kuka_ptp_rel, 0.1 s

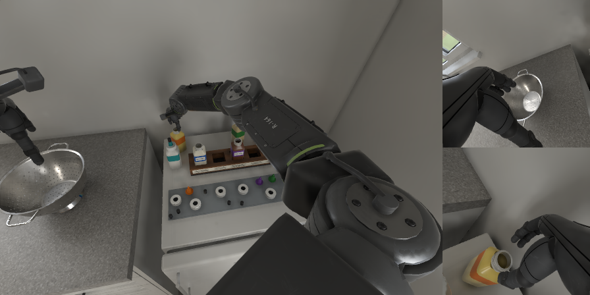R joints 83 30 -118 41 94 -30 26, 717 -332 147, 0 0 -100, 99 -11 0, 47, tips 12 9 105, 20 69 106, 6 69 105, -8 34 55, -18 33 50. L joints 135 23 -116 107 -90 67 -98, 510 32 448, 0 0 -100, -100 0 0, 81, tips 13 10 103, 18 -89 104, 3 -90 105, -11 -90 102, -24 -88 86. Torso joints 872. Base. Head -42 47. Camera 115 -54 692, 51 -45 -73, -67 -75 0

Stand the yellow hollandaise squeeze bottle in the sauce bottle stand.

R: PTP_REL {A1 -1.25, A2 -0.67, A3 0.63, A4 -1.57, A5 0.47, A6 0.45, A7 -1.03}
R: GRIP(37.4)
R: SET_thumb({thumb_x 0.5, thumb_y 2.5, thumb_z 0.0})
R: SET_index({index_x 0.0, index_y -2.5, index_z 0.0})
R: SET_middle({middle_x 0.0, middle_y -2.6, middle_z 0.5})
